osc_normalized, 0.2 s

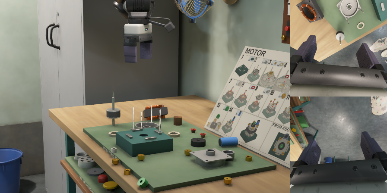R 419 -300 360, 0 0 -100, 0 -100 0, 94. L 265 364 238, 0 0 -100, 48 -88 0, 94. Base. Camera 1441 -450 418, -80 57 -21, 58 81 0

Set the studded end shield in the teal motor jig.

[0.000, 0.000, 0.000, 0.000, 0.000, 0.000, -1.00, 0.000, 0.000, 0.000, 0.000, 0.000, 0.000, -1.00, 0.314, -0.057, 0.164]
